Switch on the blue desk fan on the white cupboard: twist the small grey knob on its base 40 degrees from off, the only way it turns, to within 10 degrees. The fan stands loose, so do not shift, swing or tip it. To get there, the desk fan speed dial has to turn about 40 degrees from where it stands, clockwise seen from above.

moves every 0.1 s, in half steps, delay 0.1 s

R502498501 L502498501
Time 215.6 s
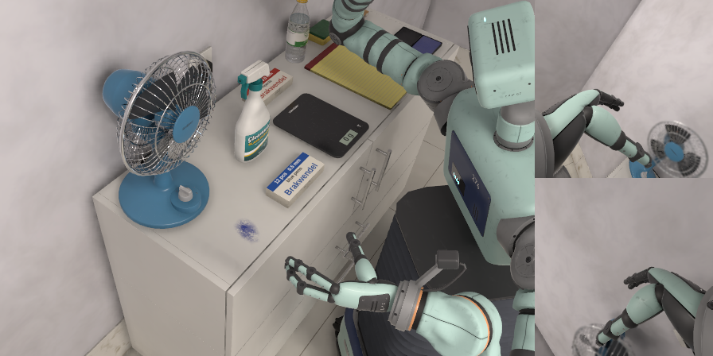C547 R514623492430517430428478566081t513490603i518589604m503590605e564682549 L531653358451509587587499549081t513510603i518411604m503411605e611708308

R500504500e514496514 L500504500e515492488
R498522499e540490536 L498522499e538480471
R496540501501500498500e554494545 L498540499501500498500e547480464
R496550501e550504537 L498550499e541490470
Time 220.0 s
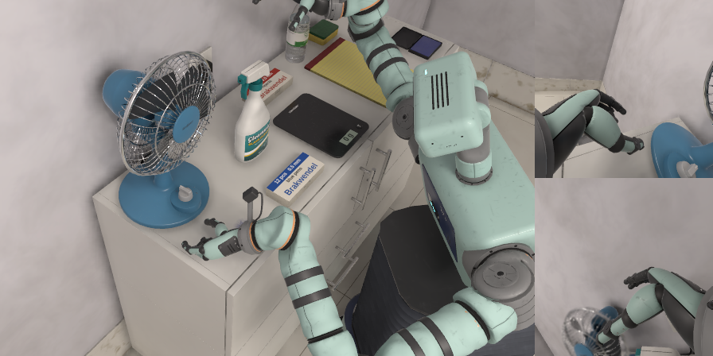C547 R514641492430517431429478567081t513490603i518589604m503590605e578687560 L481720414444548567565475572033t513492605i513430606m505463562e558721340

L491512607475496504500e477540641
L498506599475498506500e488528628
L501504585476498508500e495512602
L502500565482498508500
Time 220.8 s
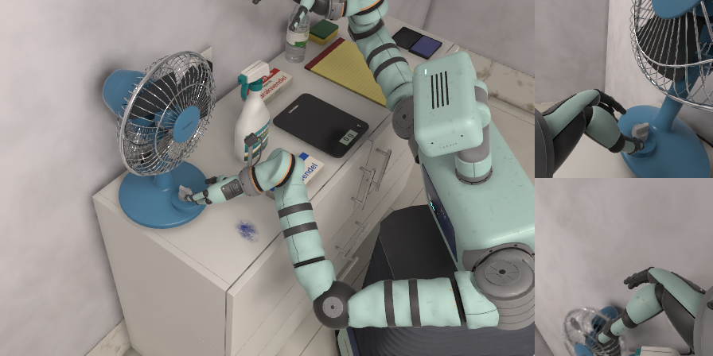C547 R514641492430517431428478566081t513490603i518589604m503590605e578687560 L479724444438560550563500578033t513492605i513430606m505463562e552729380

L503496499
hold
L493504502
L483514505498500499500
L478520509
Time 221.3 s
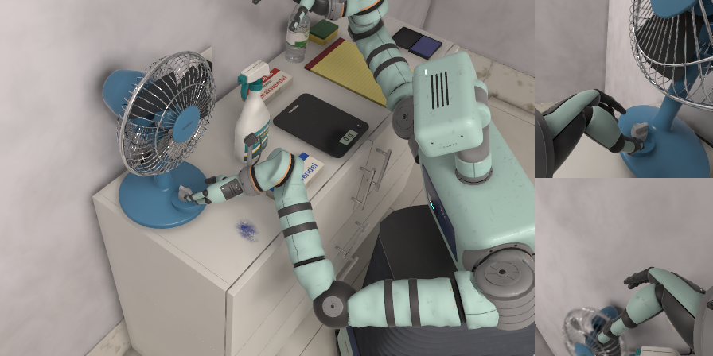C547 R514641492430517430428478566081t513490603i518589604m503590605e578687560 L478724445438560550563500578033t513492605i513430606m505463562e552728381

L476522513t500498500i500501500
L481522512t500495500i500504500
L486516510t500499500i500501500
L491510507t500498500i500502500
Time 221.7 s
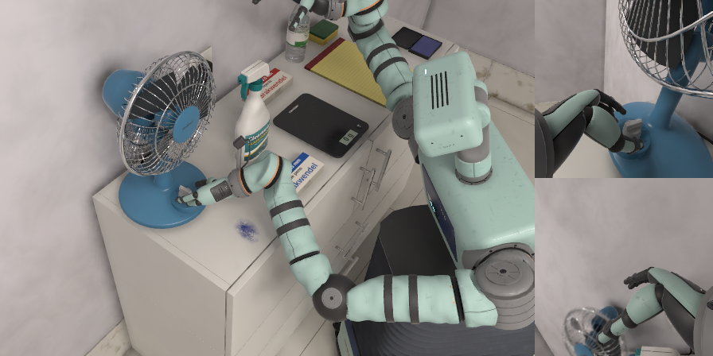C547 R514641492430517430428478566081t513490603i518589604m503590605e578687560 L473730447438561550563500578031t513490605i513431606m505463562e551727384

L496506505t500492499i500508499m500500499
Lt500499500i500502500m500500499
Li500499500m500500501
Lt499500500i500501500m500500501
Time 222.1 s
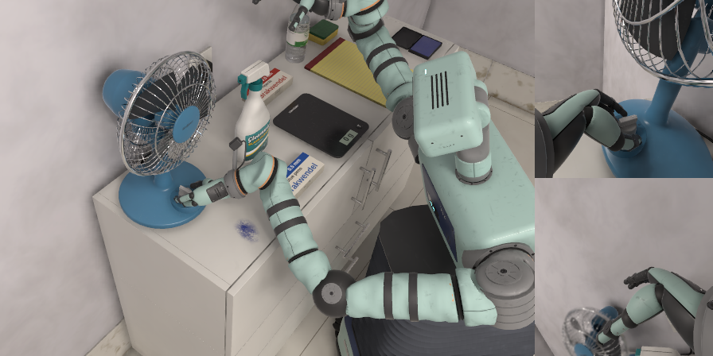C547 R514641492430517430428478566081t513490603i518589604m503590605e578687560 L471732449438561550563500578023t513485604i513436605m505463562e551726385

Lt500493500i500505500
Lt500490500i499510500
Lt501495500i500504500m500500499
Lt500501500i500501500
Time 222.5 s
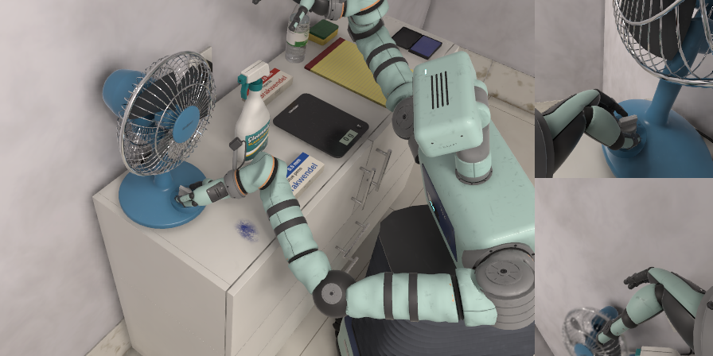C547 R514641492430517430428478566081t513490603i518589604m503590605e578687560 L471732449438561550563500578018t513482604i513439605m505463563e551726385

Lt500498499i500505499
Lt500490498i501512498m500500498
L503496499t501483496i502518495m500500497
Lt502482495i503519494
Lt502482495i503519494m500500497
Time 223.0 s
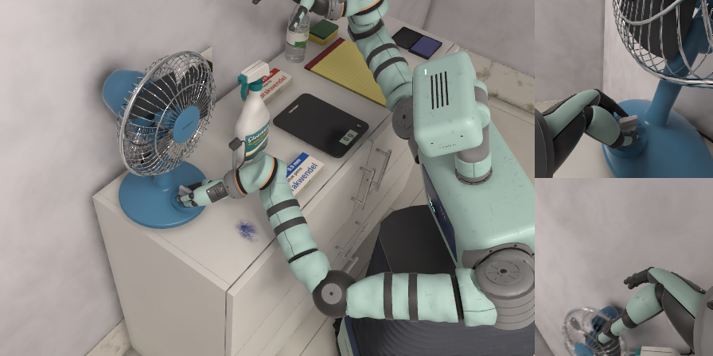C547 R514641492430517430428478566081t513490603i518589604m503590605e578687560 L471732449438561550563500578014t513479604i513442605m505463560e551726385

Lt501482495
Li502519494m500500497
hold
hold
Lm500500498
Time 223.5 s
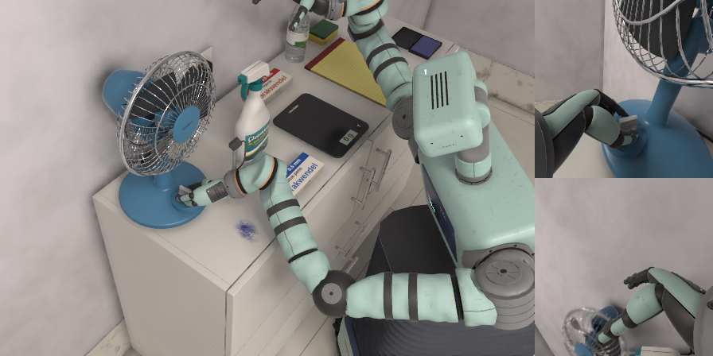C547 R514641492430517430428478566081t513490603i518589604m503590605e578687560 L471732449438561550563500578013t513478604i513442605m505463556e551726385

hold
L505492498
L507492498t502482495m500499498
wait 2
L506492496500510500500e494492481
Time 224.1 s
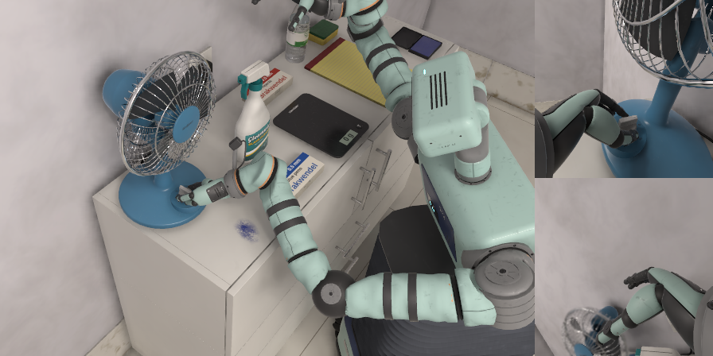C547 R514641492430517430428478566081t513490603i518589604m503590605e578687560 L471732449438561550563500578013t513478604i513442605m505462553e551726385

L504494495500522500500
L502494494502530501500
L502492494502536501500t502484495i502519494
L500494494500538500500
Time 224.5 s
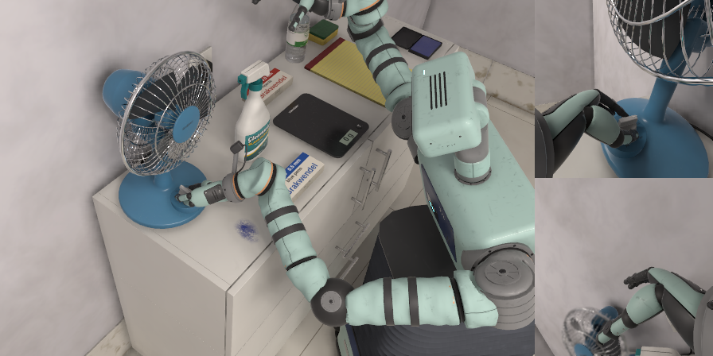C547 R514641492430517430428478566081t513490603i518589604m503590605e578687560 L471732449445561558573500569013t513478604i513442606m505462553e550726379

L500494494499538502500
L500494494499538502500t502485496i503517495e498484459
L499494496500538500500
L499494496501538498500i502517495
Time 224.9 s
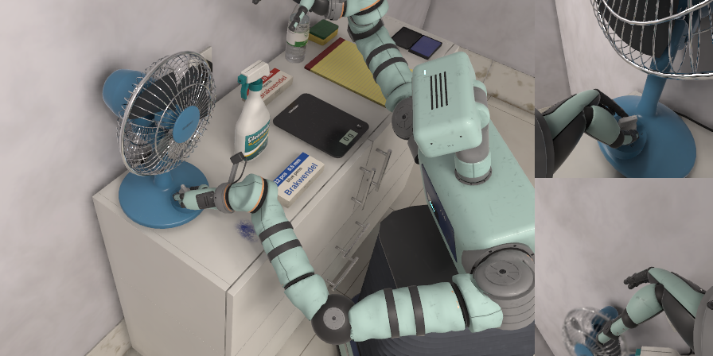C547 R514641492430517430428478566081t513490603i518589604m503590605e578687560 L471732449463561570589500546014t513478604i513442605m505462553e550724369

L499494496502536501500
L499494496502534501500t502484495i502518494
L499494496502528501500
L499494496502516501500
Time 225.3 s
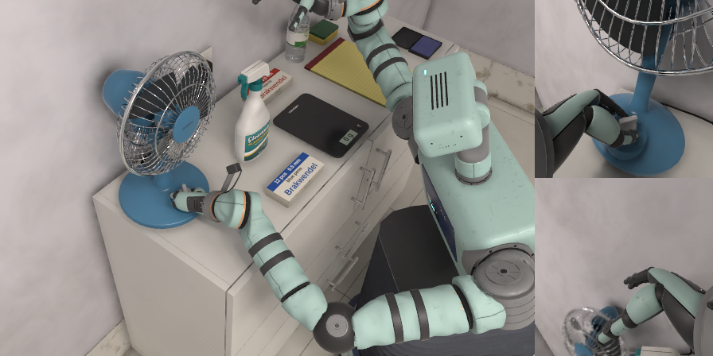C547 R514641492430517430428478566081t513490603i518589604m503590605e578687560 L471732449484561578598500521014t513478604i513442605m505462553e550720365

hold
L503492497500502500500t502482494i502518494
Lt502481494
hold
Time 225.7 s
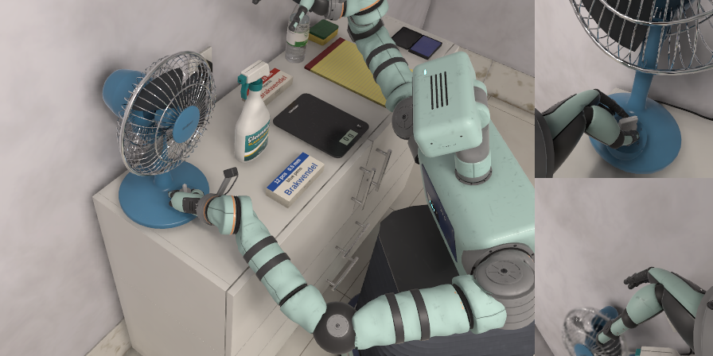C547 R514641492430517430428478566081t513490603i518589604m503590605e578687560 L471732449490561579599500513014t513479604i513443605m505462553e549719364

hold
L503496497
hold
hold
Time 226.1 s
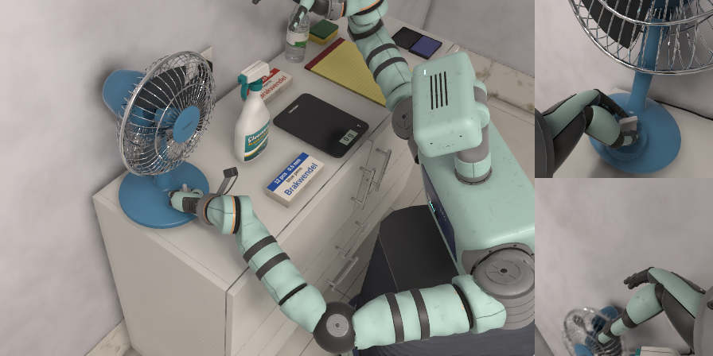C547 R514641492430517430428478566081t513490603i518589604m503590605e578687560 L471732449490561579599500513014t513479604i513443605m505462553e549719364

hold
Lt501488497i501511497
Lt500498500i500502500
Lt500501500i500499500
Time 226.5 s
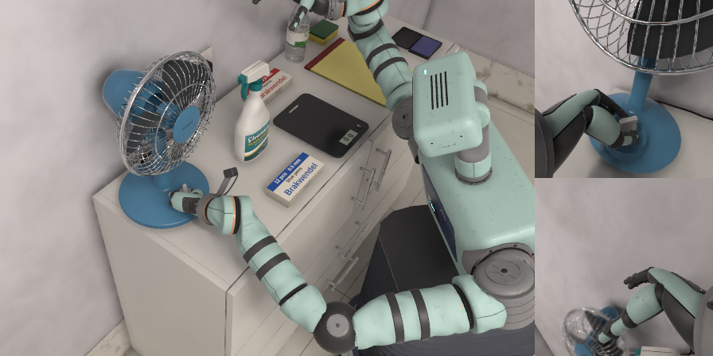C547 R514641492430517430428478566081t513490603i518589604m503590605e578687560 L471732449490560579599500513014t513479604i513443605m505462553e549719364

Lt500501500i500499500
Lt500501500i500498500
Lt500502500i500498500
L504496499t500507500i500493500m500501503
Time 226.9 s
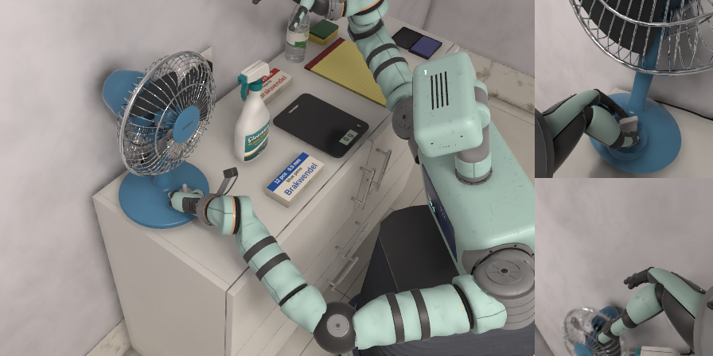C547 R514641492430517430428478566081t513490603i518589604m503590605e578687560 L471732449490560579599500513018t513482605i512441605m505462553e549719364

Lt500509500i500492500m500500505
Lt500507500m500500505
Lt500503500m500500505
Lm500500504
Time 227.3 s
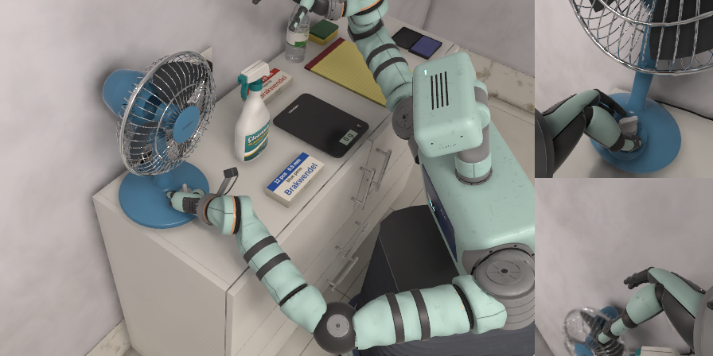C547 R514641492430517430428478566081t513490603i518589604m503590605e578687560 L471732449490561579599500513029t513489605i512433605m505463557e549719364

Lm500501504
hold
hold
hold
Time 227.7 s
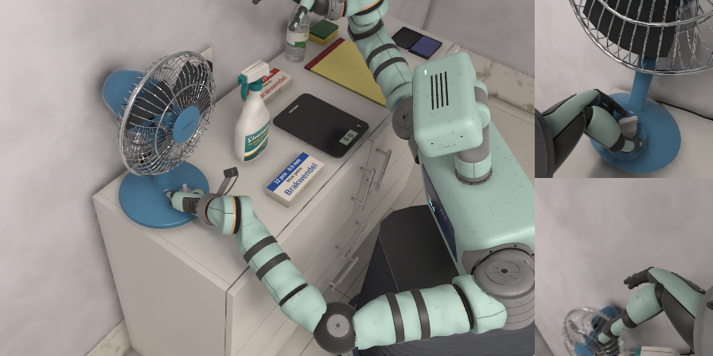C547 R514641492430517430428478566081t513490603i518589604m503590605e578687560 L471732449490561579599500513029t513490605i512432605m505464562e549719364

hold
L504488489i500499500
L508478477t500501500i500498500
L512468466
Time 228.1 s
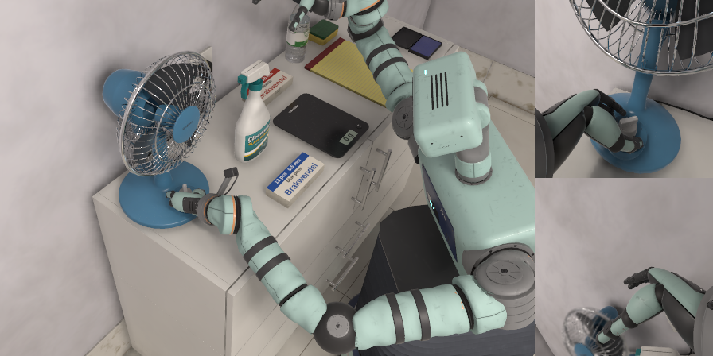C547 R514641492430517430428478566081t513490603i518589604m503590605e578687560 L471731448490561579599500513029t513490605i512432605m505464562e549719363

L517464457t500502500i500497500
L527462448t500504500i500497500
L537462443t500503500
L546466442t500505500i500496500
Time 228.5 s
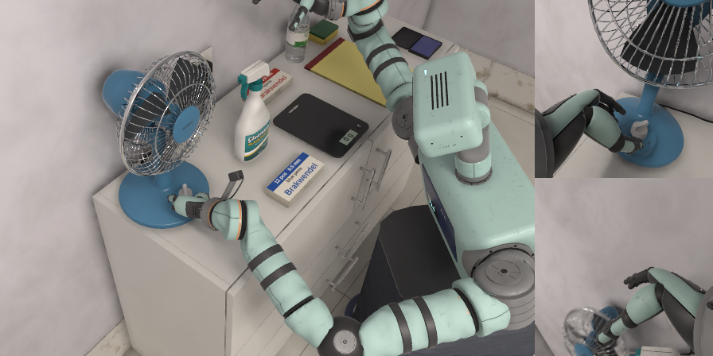C547 R514641492430517430428478566081t513490603i518589604m503590605e578687560 L474724439489560579599500513033t513492605i512429605m505464562e551717354

L551472446t500503500i500497500
L548480454t500506500i500495500
L544486460t500503500i500497500
L534490472t500506500i500494500
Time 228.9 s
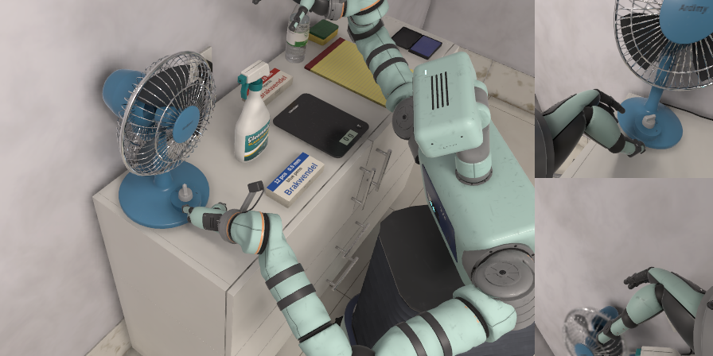C547 R514641492430517430428478566081t513490603i518589604m503590605e578688560 L484719428489560579599500514039t512496605i512425605m505464562e556716341

L524494481
L512496490
hold
hold
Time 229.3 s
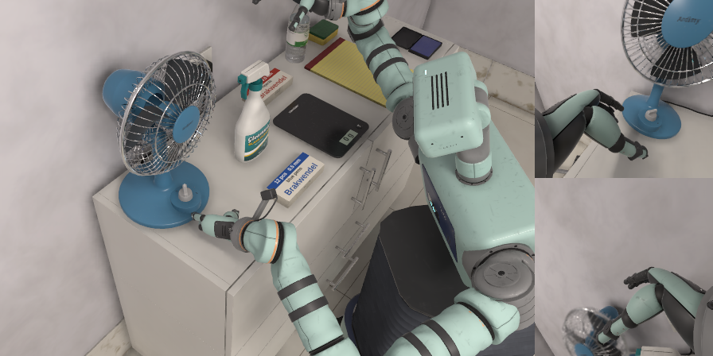C547 R514641492430517430428478566081t513490603i518589604m503590605e578688560 L489718423489560579599500513048t512502605i512419605m505464562e559716335

hold
hold
hold
hold
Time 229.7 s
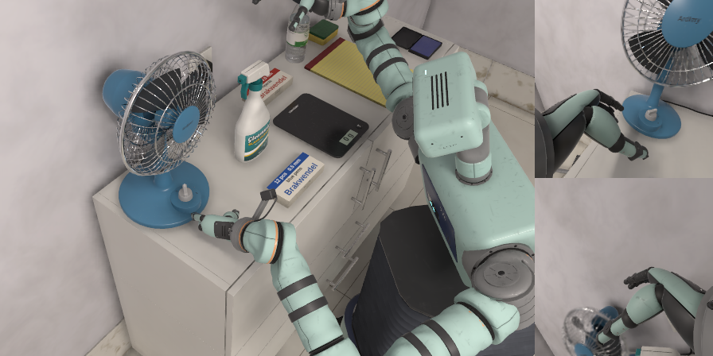C547 R514641492430517430428478566081t513490603i518589604m503590605e578687560 L489718423490561579599500513048t513502605i512419605m505464562e559716335

hold
hold
hold
hold
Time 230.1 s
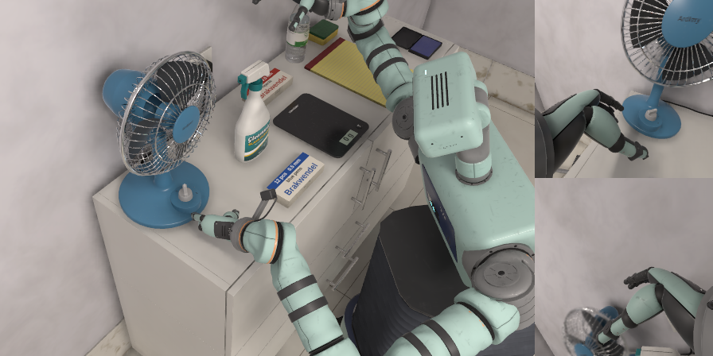C547 R514641492430517430428478566081t513490603i518589604m503590605e578687560 L489718423490561579599500513048t513502605i512419605m505464562e559716335

hold
hold
hold
hold
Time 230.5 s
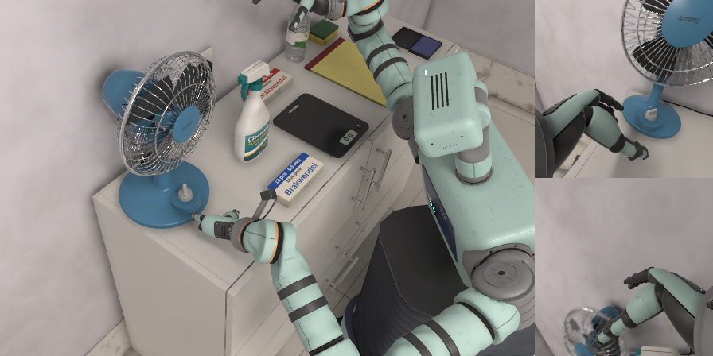C547 R514641492430517430428478566081t513490603i518589604m503590605e578687560 L489718423490561579599500513048t513502605i512419605m505464562e559716335

hold
hold
hold
hold
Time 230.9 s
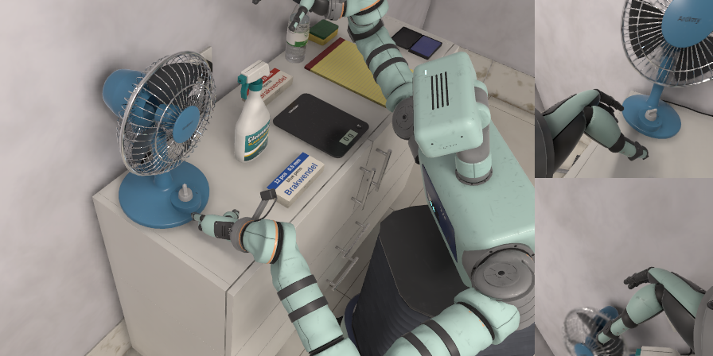C547 R514641492430517430428478566081t513490603i518589604m503590605e578687560 L489718423490561579599500513048t513502605i512419605m505464562e559716335

hold
hold
hold
hold
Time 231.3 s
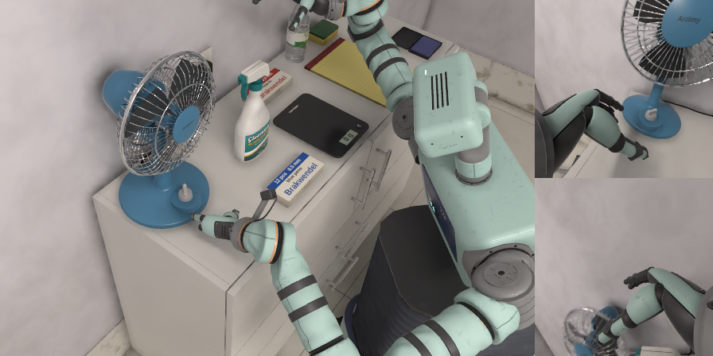C547 R514641492430517430428478566081t513490603i518589604m503590605e578687560 L489718423490561579599500513048t513502605i512419605m505464562e559716335

hold
hold
hold
hold
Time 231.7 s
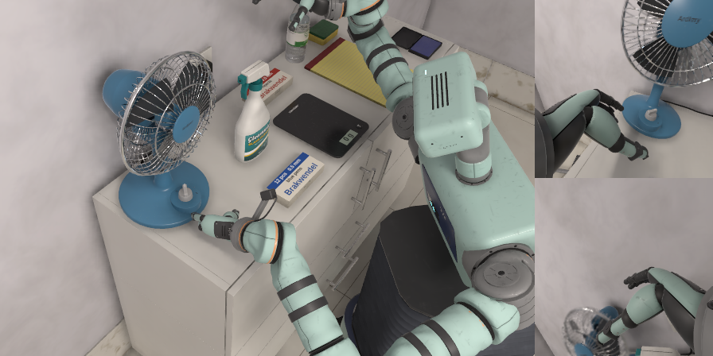C547 R514641492430517430428478566081t513490603i518589604m503590605e578687560 L489718423490561579599500513048t513502605i512419605m505464562e559716335

done
